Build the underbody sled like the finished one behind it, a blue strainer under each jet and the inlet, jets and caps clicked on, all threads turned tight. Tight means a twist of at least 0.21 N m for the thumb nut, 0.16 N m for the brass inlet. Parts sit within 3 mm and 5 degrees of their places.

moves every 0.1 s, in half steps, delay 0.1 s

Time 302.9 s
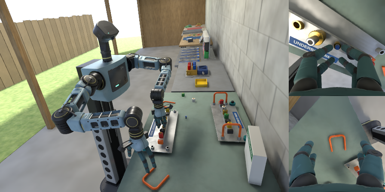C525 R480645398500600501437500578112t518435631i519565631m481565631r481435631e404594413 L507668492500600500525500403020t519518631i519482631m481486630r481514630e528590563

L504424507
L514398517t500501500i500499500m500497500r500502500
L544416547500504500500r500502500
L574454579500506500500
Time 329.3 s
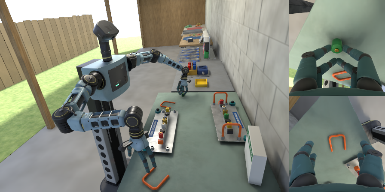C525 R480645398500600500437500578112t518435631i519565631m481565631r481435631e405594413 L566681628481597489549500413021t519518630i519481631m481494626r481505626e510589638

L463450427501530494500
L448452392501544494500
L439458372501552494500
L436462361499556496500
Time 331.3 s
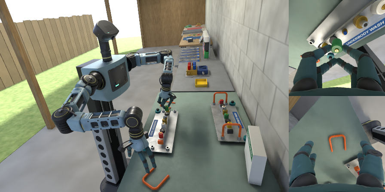C525 R480645398500600500437500578112t518435631i519565631m481565631r481435631e404594413 L518652525489598519417501444021t519518630i519481631m481494626r481505626e532583590

L493534488498506501500
L497524500
L500518503
L500510503i500535481m500519489
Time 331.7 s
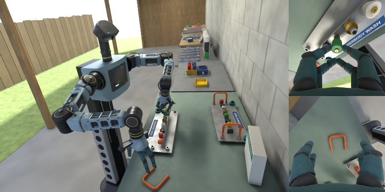C525 R480645398500600500437500578112t518435631i519565631m481565631r481435631e404594413 L516658521489597520414500449021t519518630i519481631m481494626r481505626e532586584

hold
hold
hold
hold
hold
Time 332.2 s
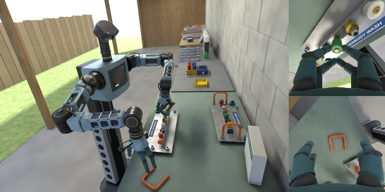C525 R480645398500600501437500578112t518435631i519565631m481565631r481435631e404594413 L516659521489597520414500449021t519518630i519481631m481494626r481505626e532587584

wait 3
L498506501
L498512501
L497516503
L498516504
L498516504
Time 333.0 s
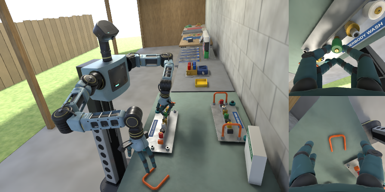C525 R480645398500600501437500578112t518435631i519565631m481565631r481435631e404594413 L516661521489597520414500449021t519518630i519481631m481494626r481505626e532588583

L500514503
L500514503
L500512503
L500510503
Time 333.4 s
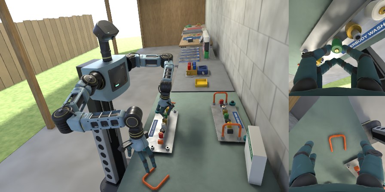C525 R480645398500600500437500578112t518435631i519565631m481565631r481435631e404594413 L516663521489597520414500449021t519518630i519481631m481494626r481505626e532589583

hold
hold
hold
hold
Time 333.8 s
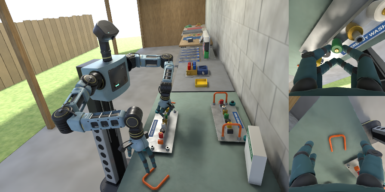C525 R480645398500600501437500578112t518435631i519565631m481565631r481435631e404594413 L516665521489597520414500449021t519518630i519481631m481494626r481505626e532589583

L497502503
L500506503t500483494i500528487m500515492r500486492
L500508503t500494499i500510497m500505498r500495498
L500504503t500501500i500499500m500499500r500501500
Lt500503500i500497500m500497500r500503500
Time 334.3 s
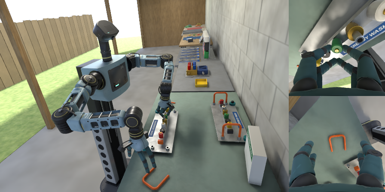C525 R480645398500600501437500578112t518435631i519565631m481565631r481435631e404594413 L516665521489597520414500449022t519519631i519481631m481494627r481505627e532590583

L498498501t500504500i500496500m500496500r500504500
L500488503
L500474503t500501500m500495501r500505501
L500468503m500491503r500510503
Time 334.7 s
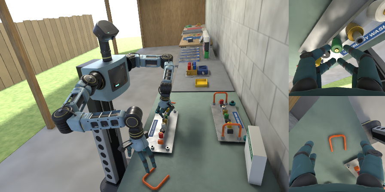C525 R480645398500600501437500578112t518435631i519565631m481565631r481435631e404594413 L516665521489597520414500449030t519523631i519477631m481490627r481509627e532590583

L498470504t500496500i500505500m500497504r500503504
Lm500498503r500502503
L500490503t500496500i500505500m500501501r500499501
Lt500496500i500505500m500504500r500496500
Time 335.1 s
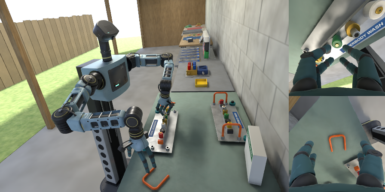C525 R480645398500600501437500578112t518435631i519565631m481565631r481435631e404594413 L516660521489597519414500449024t519520631i519480631m481485631r481515631e532588584

Lt500496500i500505500m500504500r500496500
Lt500496500i500505500m500504500r500496500
Lt500496500i500505500m500504500r500496500
L500506503t500496500i500505500m500504500r500496500
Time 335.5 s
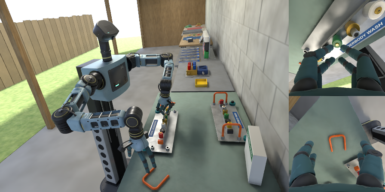C525 R480645398500600501437500578112t518435631i519565631m481565631r481435631e404594413 L516660521489597520414500449014t519516631i519485631m481488631r481511631e532587584

L500514503t500496500i500505500m500504500r500496500
L500522503t500496500i500505500m500504500r500496500
L498524501t500496500i500505500m500504500r500496500
L498528504t500496501i500501500
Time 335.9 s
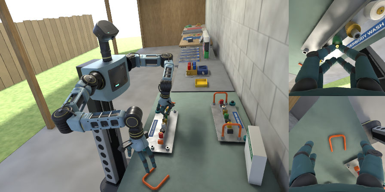C525 R480645398500600500437500578112t518435631i519565631m481565631r481435631e404594413 L516662521489597519414500449004t519510630i519490631m481492631r481507631e532588584

L497532505t500499500i500508497m500506498r500494498
L498532507t500499499i500511495m500508496r500492496
hold
hold
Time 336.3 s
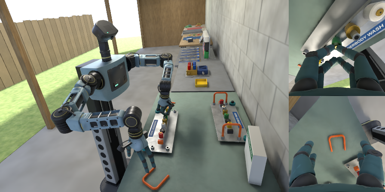C525 R479645398501600500437500577112t518435631i519565631m481565631r481435631e405594414 L516662520491598518414501449003t518506629i519487631m481494631r481506631e532589584

hold
hold
L498510507
L499490508504498505500t501500501i500511497m500507497r500494497
L504454517504484502500t500513505i500497502m500492502r500508502
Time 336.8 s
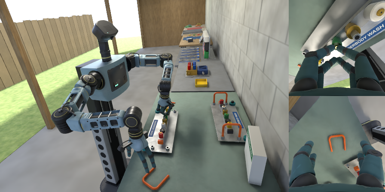C525 R480645398501600501437500578112t518435631i519565631m481565631r481435631e405594413 L516662520491598518414501449003t518507628i519488631m481494631r481506631e532589584

L510424531505464496500t500535506i500468505m500464505r500537505e503456536
L519430554504434486500t500551502i500447502m500445501r500555501
L527462574508408481500t500543497i500453497m500451497r500549497
L533496584508390478500t500524496i500472495
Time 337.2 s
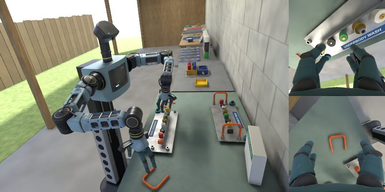C525 R480645398500600501437500578112t518435631i519565631m481565631r481435631e404594413 L518653526490598517429505429078t518549635i519455636m481456636r481545636e533583590

L538516588506384479500
L538524588506382479500
L537526586505382481500
L534526586505382481500
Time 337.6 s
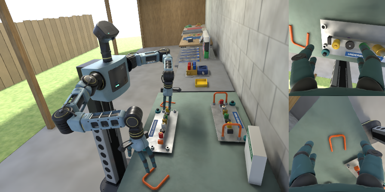C525 R480645398500600501437500577112t518435631i519565631m481565631r481435631e404594413 L525655540491599514492513401111t518564631i519437631m481436631r481564631e530583606

L534526586503384482500i500499500e464506579
L537526586503384482500e460504577
L537526586503382485500e457502571
L537526586501382486500
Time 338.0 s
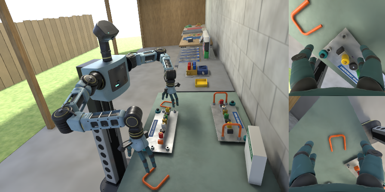C525 R480645398500600501437500578112t518435631i519565631m481565631r481435631e404594413 L532659555494599510559512420112t518564631i519435631m481435631r481565631e524584621

L535526587501382486500
L527526587500382487500
L520526587500382487500
L501526590500382490500
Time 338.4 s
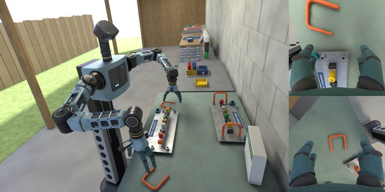C525 R480645398500600501437500578112t518435631i519565631m481565631r481435631e405594413 L538664570496600506598505479112t518564631i519435631m481435631r481565631e515585633

L484526591500382490500
L461526594498382491500
L445524594496386493500
L439522586496396495500
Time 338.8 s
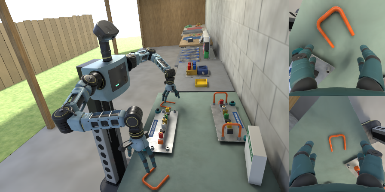C525 R480645398500600501437500578112t518435631i519565631m481565631r481435631e405594413 L535669585499600502588500548112t518564631i519435631m481435631r481565631e502585644

L444522571497414497500e411494536
L461524547499442498500
L479526525499470498500
L492522509
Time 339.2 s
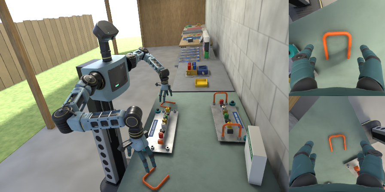C525 R480645398500600500437500578112t518435631i519565631m481565631r481435631e405594413 L527673597500600500556500583112t518564631i519435631m481435631r481565631e486584652

hold
L498506501
hold
hold
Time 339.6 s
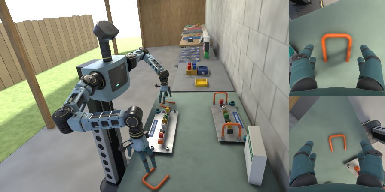C525 R480645398500600500437500578112t518435631i519565631m481565631r481435631e405594413 L526675598501600500554500584112t518564631i519435631m481435631r481565631e486584652

hold
hold
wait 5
L499514498
L499530498
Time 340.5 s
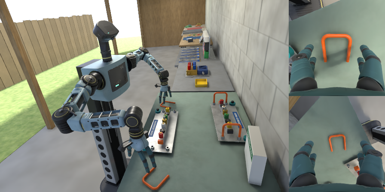C525 R480645398500600500437500578112t518435631i519565631m481565631r481435631e405594413 L526675598501600500554500584112t518564631i519435631m481435631r481565631e486584652

L499546498
L499550498
L498546501
L498536501t500495500i500506500m500507500r500494500
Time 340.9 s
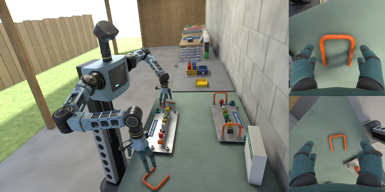C525 R480645398500600500437500578112t518435631i519565631m481565631r481435631e405594413 L526682597500600500554500584112t518564631i519435631m481435631r481565631e490585650

L498520501t500494501i500504501m500504501r500496501
Lt500495502i500509503m500510503r500490503
Lt500497500i500504500m500505500r500495500
L498500501t500498499i500502499m500503499r500497499
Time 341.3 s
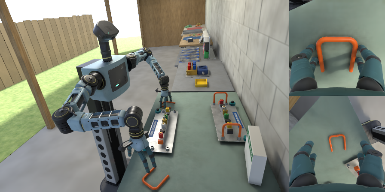C525 R480645398500600500437500578112t518435631i519565631m481565631r481435631e405594413 L526687597500600500554500584103t518559632i519440632m481441632r481559632e493586649

Lm500496499r500504499
Li500503501m500504501r500496501
Lt500494502i500512503m500513503r500487503
Lt500488503i500521504m500522503r500478503
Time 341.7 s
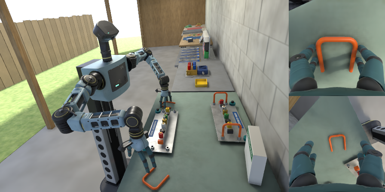C525 R480645398500600500437500578112t518435631i519565631m481565631r481435631e405594413 L526687597500600500554500584100t518558631i519441631m481441631r481559631e493586649

Lt500488503i500520503
Lm500520502r500479502
hold
L498498501
L500484500498498501500r500480502
L506468498494494502500
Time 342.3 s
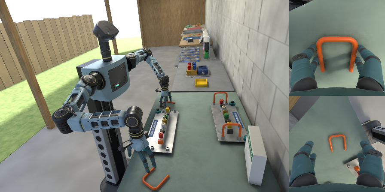C525 R480645398500600500437500578112t518435631i519565631m481565631r481435631e405594413 L526686597500600500554500584096t518556632i519444633m481444632r481556632e493586649

L534452485479474509500
L560446472461450516500
L563448457446428526500
L545454448438418538500
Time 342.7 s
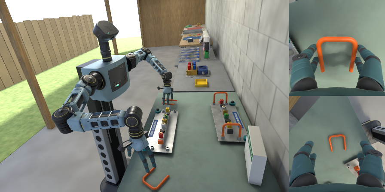C525 R480645398500600500437500578112t518435631i519565631m481565631r481435631e405594413 L532679594495599486537515592096t518556632i519444633m481444632r481556632e491585650

L519458441437414549500
L498458440436416557500
L485460437438422569500
L481460438440428578500
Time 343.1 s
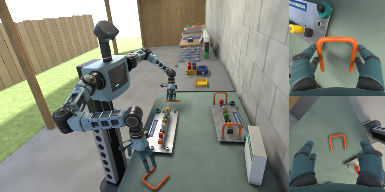C525 R480645398500600500437500578112t518435631i519565631m481565631r481435631e405594413 L535671582485583446481551584096t518556632i519444633m481444632r481556632e491585650

L481462436442436586500
L481462436444444592500
L481464436446454598500
L479466437447462603500
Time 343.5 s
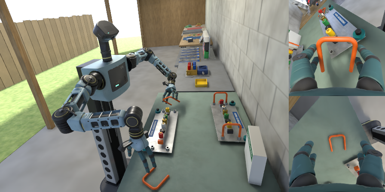C525 R480645398500600500437500578112t518435631i519565631m481565631r481435631e405594413 L532664571477548416427549548096t518556632i519444633m481444632r481556632e495586648

L479472437450474600500
L482480443455482594500
L487498459468492565500
L492514478482496535500
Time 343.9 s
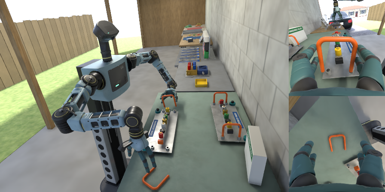C525 R480645398500600500437500578112t518435631i519565631m481565631r481435631e405594413 L529658560474507404404508526096t518556632i519444633m481444632r481556632e505591641

L494520492
L494516499
L496510501
L498506501500500500500
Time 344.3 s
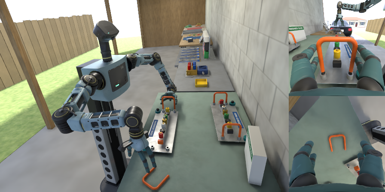C525 R480645398500600500437500578112t518435631i519565631m481565631r481435631e405594413 L528661558475500403403500525096t518556632i519444633m481444632r481556632e510596636

hold
hold
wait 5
L498504501
L497508503
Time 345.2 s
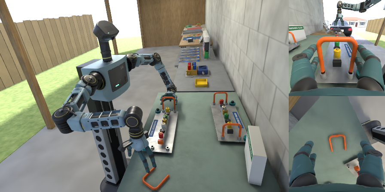C525 R480645398500600500437500578112t518435631i519565631m481565631r481435631e405594413 L529662558475500403403500525096t518556632i519444633m481444632r481556632e510596636

L497512503
L498512501
L498512501
L498510501
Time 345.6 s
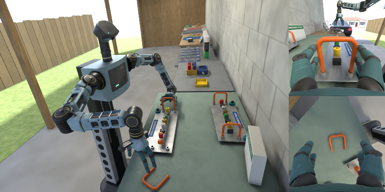C525 R480645398500600500437500578112t518435631i519565631m481565631r481435631e405594413 L528664558475500403403500525096t518556632i519444633m481444632r481556632e511598635

L498508501
hold
hold
hold
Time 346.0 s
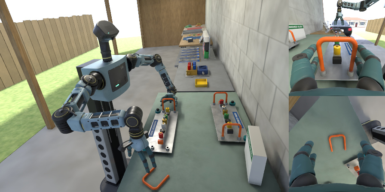C525 R480645398500600500437500578112t518435631i519565631m481565631r481435631e405594413 L529665558475500403403500525096t518556632i519444633m481444632r481556632e512599634

R501510504500498500500 L498506501
R506526508500496500500 L498512501i500518502m500521502r500479502
R515554516500494500500 L498516501
R523578522500490500500 L498516501t500492501i500513502m500515502r500484502
